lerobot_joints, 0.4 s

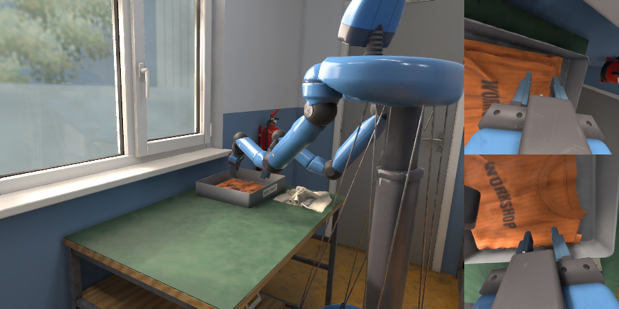R joints -20 27 94 7 -106 3, 584 0 93, 20 20 -96, 36 -93 -12, 40. L joints -10 42 66 6 -78 34, 757 79 97, 46 -18 -87, 33 -88 35, 40. Torso joints 616. Base. Camera -673 1166 546, 79 -59 -20, -59 -80 2
{"right_j1.pos": -20.4, "right_j2.pos": 27.3, "right_j3.pos": 93.8, "right_j4.pos": 7.2, "right_j5.pos": -106.0, "right_j6.pos": 3.0, "right_grip.pos": 43, "left_j1.pos": -9.5, "left_j2.pos": 41.6, "left_j3.pos": 65.6, "left_j4.pos": 6.0, "left_j5.pos": -78.3, "left_j6.pos": 34.2, "left_grip.pos": 43, "t1.pos": 616.4, "forward.pos": 0.0, "left.pos": 0.0, "turn_left.pos": 0.0}

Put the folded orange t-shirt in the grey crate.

{"right_j1.pos": -17.9, "right_j2.pos": 27.9, "right_j3.pos": 92.5, "right_j4.pos": 5.4, "right_j5.pos": -105.4, "right_j6.pos": -0.4, "right_grip.pos": 43, "left_j1.pos": -11.7, "left_j2.pos": 43.7, "left_j3.pos": 61.0, "left_j4.pos": 5.6, "left_j5.pos": -74.5, "left_j6.pos": 36.3, "left_grip.pos": 43, "t1.pos": 616.4, "forward.pos": 0.1, "left.pos": 0.1, "turn_left.pos": 0.0}
